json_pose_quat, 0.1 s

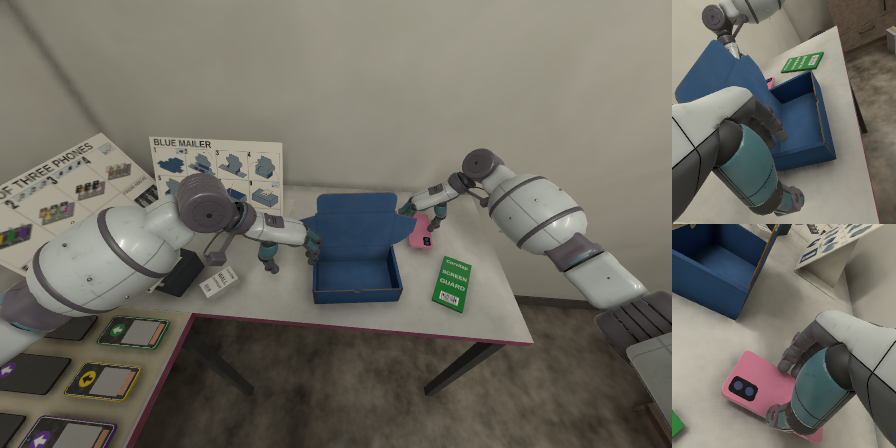R 733 -294 44, -1 0 -100, 17 98 0, 49, tips 21 22 153, 30 90 154, 6 93 155. L 538 90 139, 4 -2 -100, -30 95 -3, 69, tips 21 -13 153, 30 -102 154, 5 -103 154. Base. Head -2 47. Camera 181 -3 651, 69 -2 -73, -3 -100 0
{"right": {"position": [0.733, -0.294, 0.044], "rotation": [0.005, -0.088, -0.996, 0.001], "gripper": 0.049, "thumb": [0.021, 0.022, 0.153], "index": [0.030, 0.090, 0.154], "middle": [0.006, 0.093, 0.155]}, "left": {"position": [0.538, 0.090, 0.139], "rotation": [0.017, -0.151, 0.988, -0.015], "gripper": 0.069, "thumb": [0.021, -0.013, 0.153], "index": [0.030, -0.102, 0.154], "middle": [0.005, -0.103, 0.154]}, "base": [0.000, 0.000, 0.000], "head": [-0.034, 0.815]}

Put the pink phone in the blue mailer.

{"right": {"position": [0.733, -0.294, 0.047], "gripper": 0.035, "thumb": [0.023, 0.044, 0.149], "index": [0.030, 0.077, 0.152], "middle": [0.006, 0.086, 0.153]}, "left": {"position": [0.539, 0.090, 0.139], "middle": [0.006, -0.104, 0.154]}, "head": [-0.034, 0.814]}
